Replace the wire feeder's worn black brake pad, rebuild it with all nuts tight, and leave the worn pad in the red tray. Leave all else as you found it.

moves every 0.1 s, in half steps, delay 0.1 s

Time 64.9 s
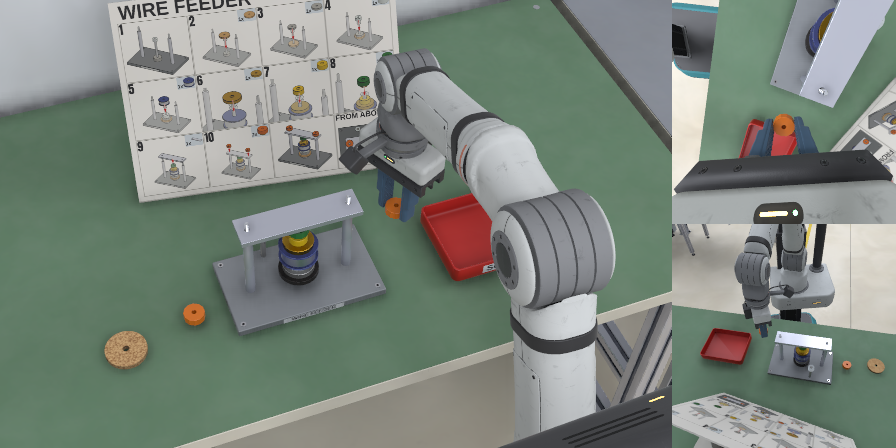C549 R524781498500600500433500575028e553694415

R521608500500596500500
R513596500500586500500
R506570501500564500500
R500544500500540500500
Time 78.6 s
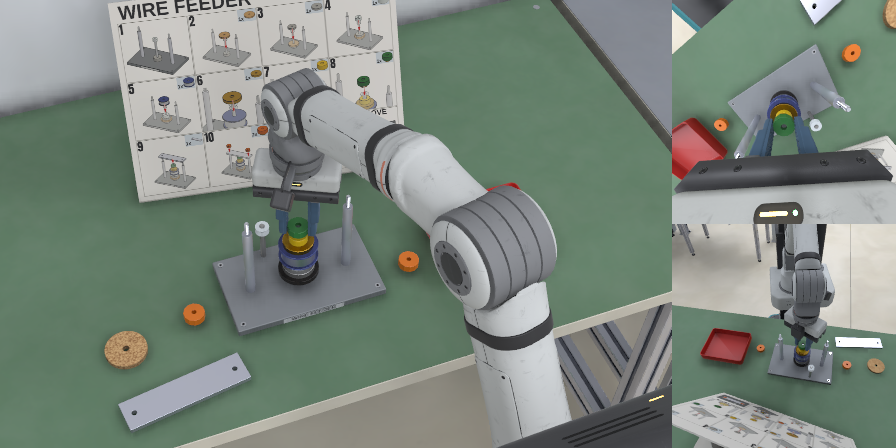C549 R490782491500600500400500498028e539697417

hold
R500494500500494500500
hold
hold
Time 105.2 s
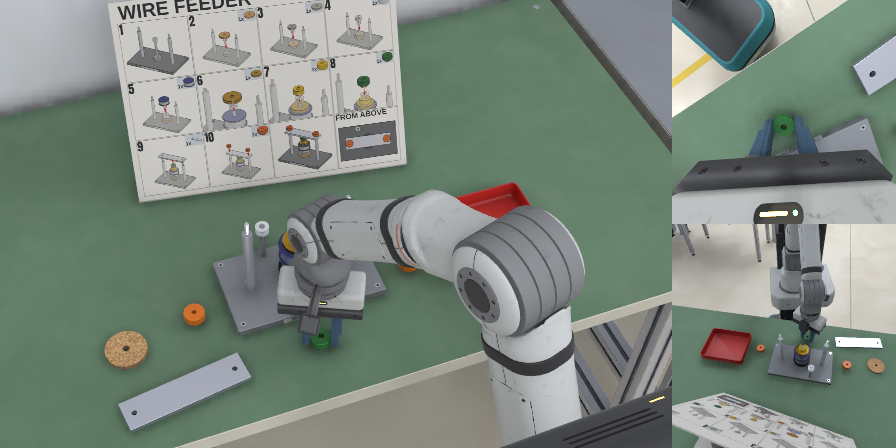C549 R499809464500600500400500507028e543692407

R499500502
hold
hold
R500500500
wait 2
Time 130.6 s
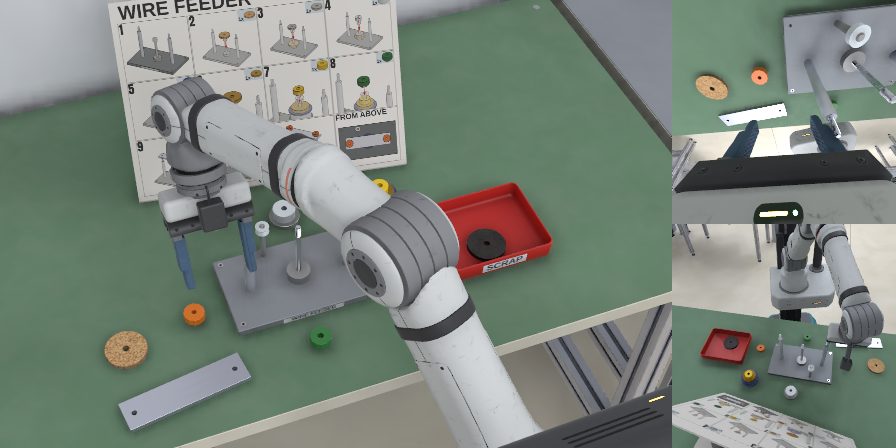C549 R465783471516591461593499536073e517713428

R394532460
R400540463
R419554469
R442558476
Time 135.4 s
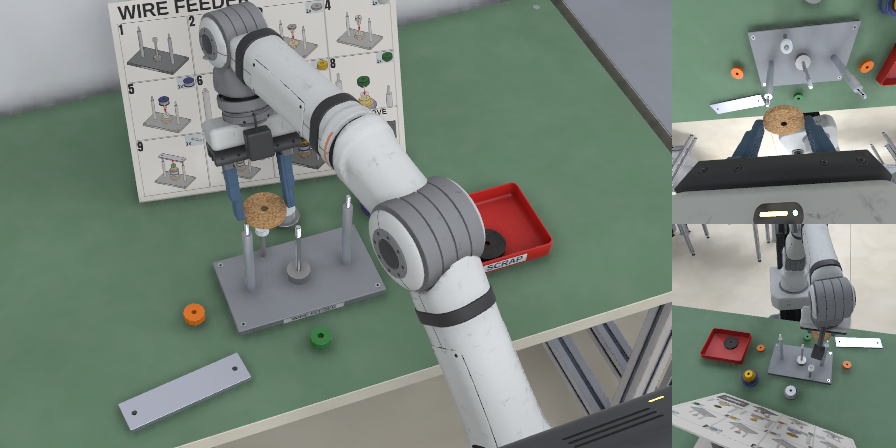C549 R482765486515590460593500536057e526711433

R547564527
R520562513
R505538503
R500514500
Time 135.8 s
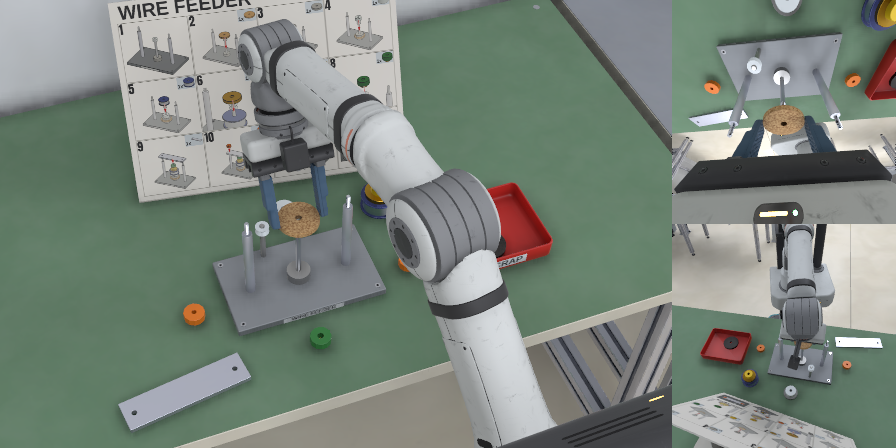C549 R490777490516590460593500536057e530711436

hold
hold
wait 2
R500500500
R500504500
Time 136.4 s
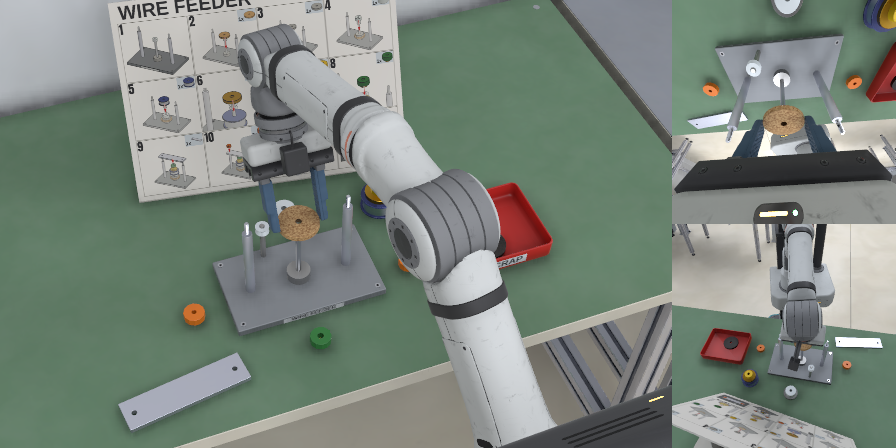C549 R490778490516590460593500536057e530711436

R500508500
R500510500
R500510500
R501508498
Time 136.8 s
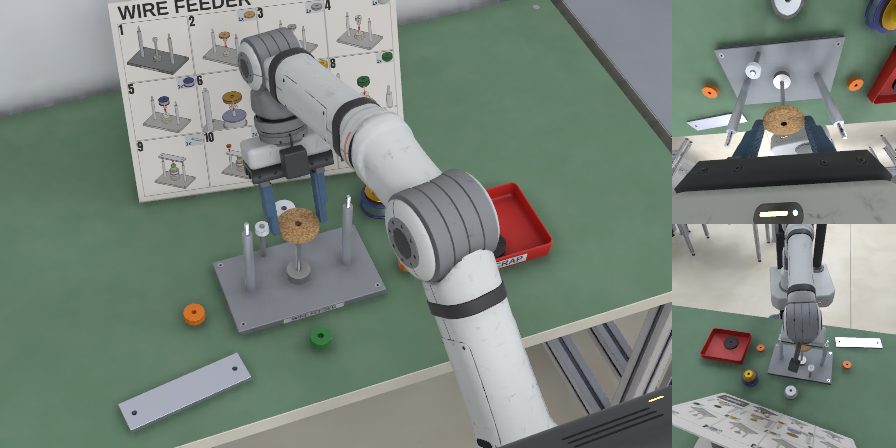C549 R490779490516590460593500536057e530711436

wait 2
R501500498
hold
R501504498
R500524500
R500546500
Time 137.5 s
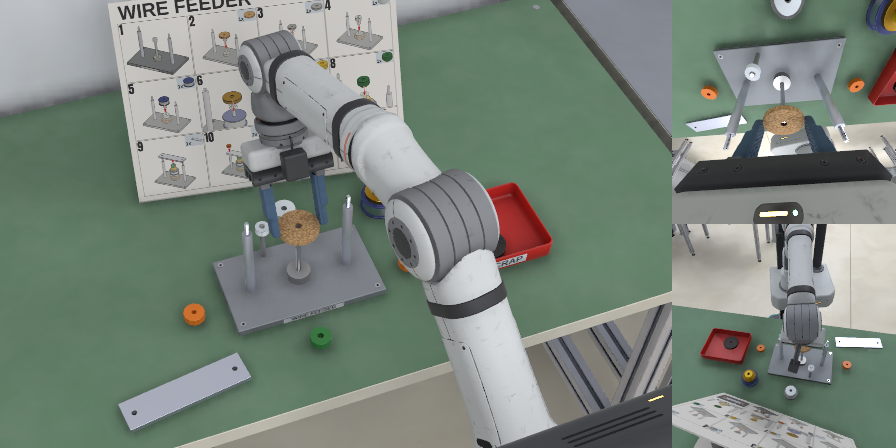C549 R490780490515591461593500536057e530711436

R500564500
R500574500
R500570500
R500562500
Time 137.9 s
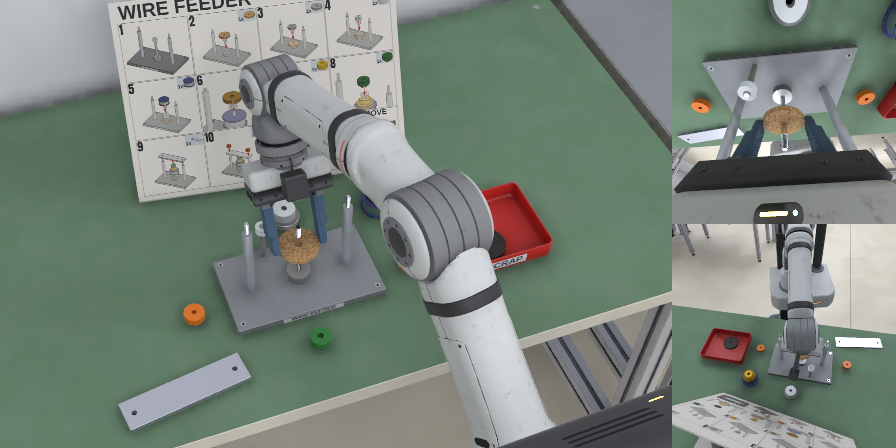C549 R490792490516590460593500536057e528714438

R500546500
R500528500
R500512500
hold
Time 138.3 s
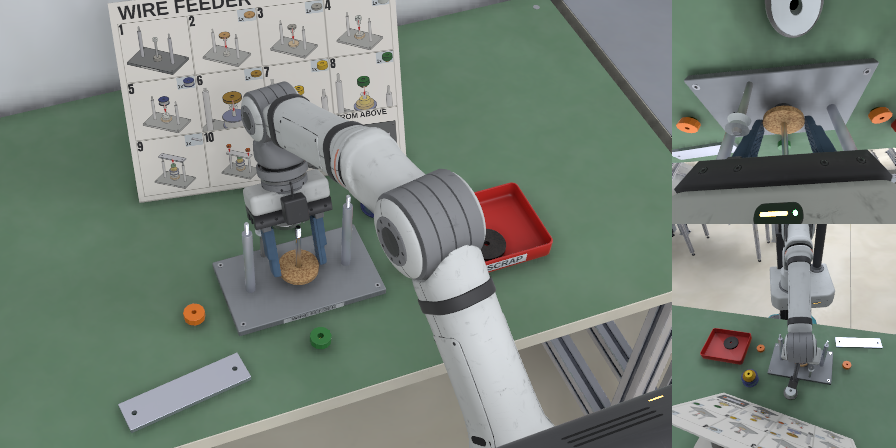C549 R490802490516590460593500536057e527716440

hold
R500500500
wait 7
R500500500500500500512
hold
hold
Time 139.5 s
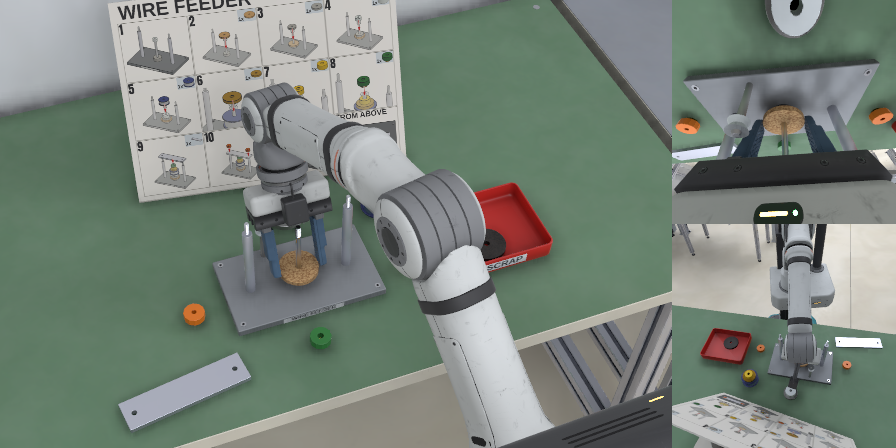C549 R490802490516590460593500536057e527716440

hold
hold
hold
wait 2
R501468498500500500492
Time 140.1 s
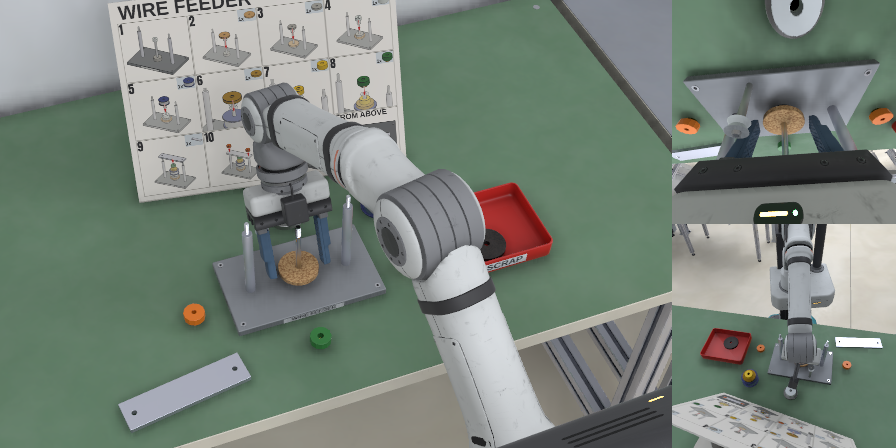C549 R490803490516590460593500536069e527716440

R502436501502498501500
R499416515509484505500
R496422537516468508500
R489450569522454514500
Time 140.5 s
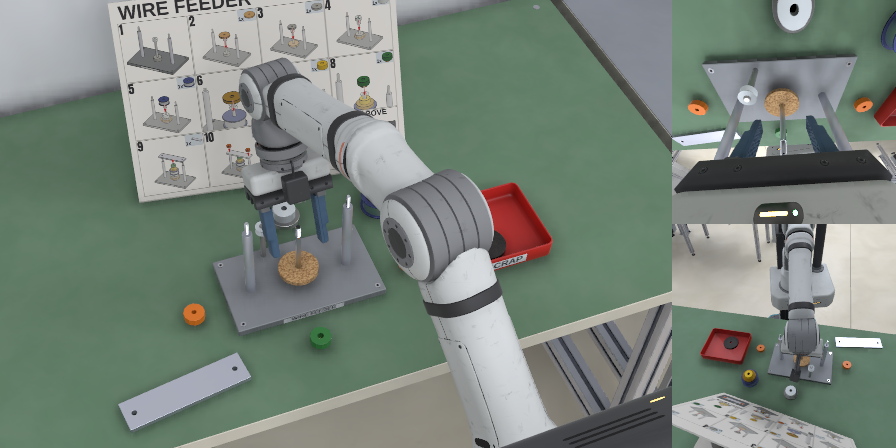C549 R490790493516592465590500543061e528713438

R482484594526442518500
R477522608526438523500
R476544601525438525500
R483560575523442526500
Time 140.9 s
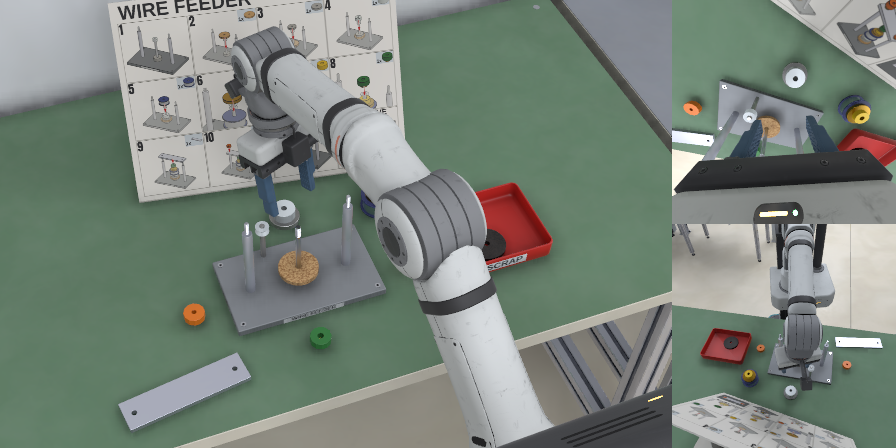C549 R486788512512599488566501575061e527716440

R486564547517452523500
R493544521510472515500
hold
hold
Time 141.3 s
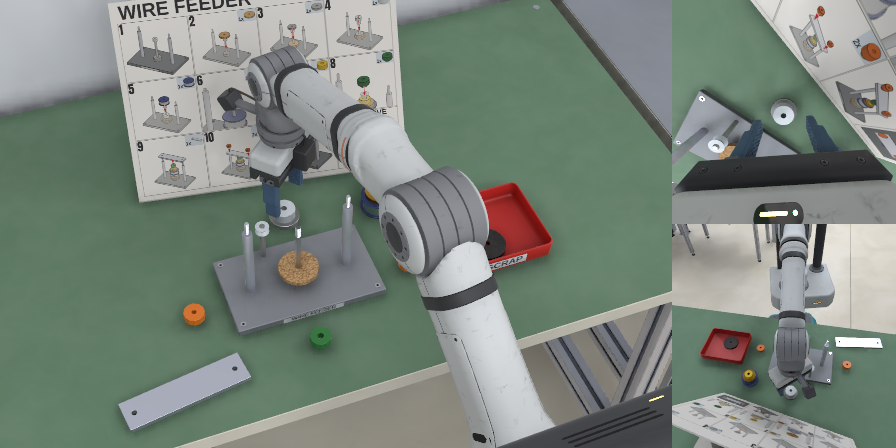C549 R483799520501600500542500591061e528718443

hold
R498528499
R498552499
R498556499499498502500
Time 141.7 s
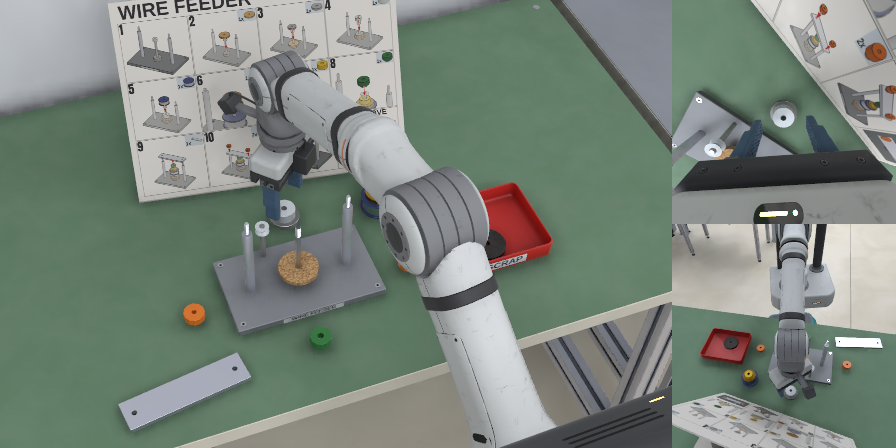C549 R483802520501600500542500591061e528717443

R500538500
R500520500500500500500
R500508500
hold
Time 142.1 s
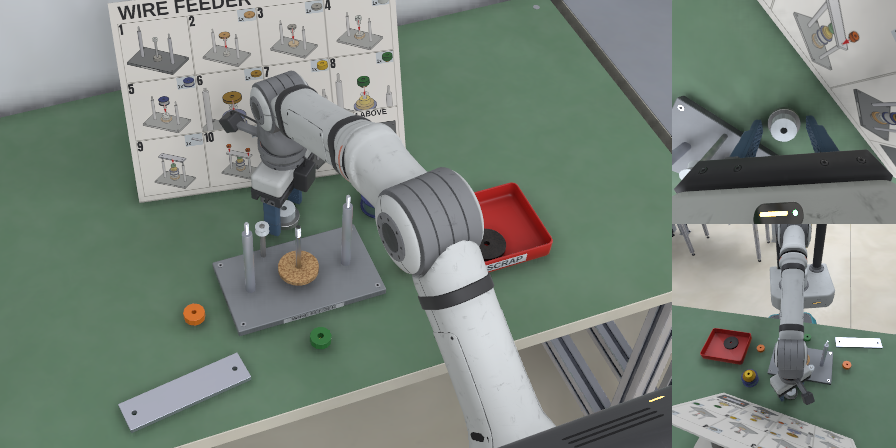C549 R483809520500600500542500591061e527720445

hold
hold
hold
R500500500500500500460
R500500500500500500460
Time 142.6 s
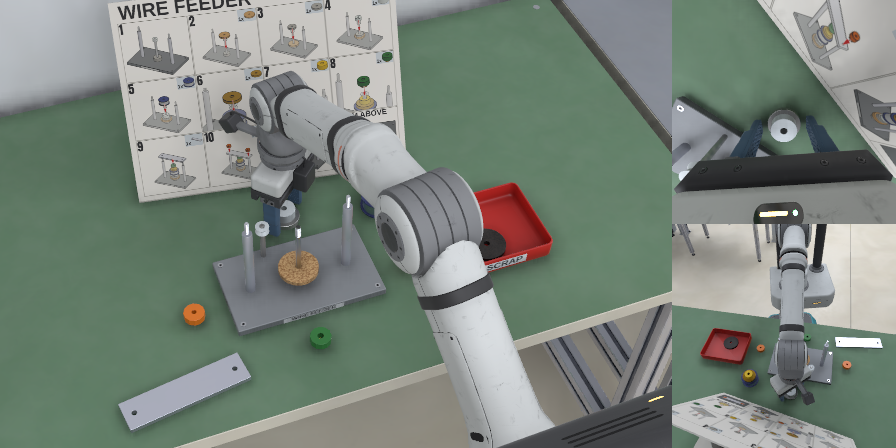C549 R483809520500600500542500591061e527720445

R500500500500500500460
R500498500500500500460
R500498500500500500490
R500498500500500500490
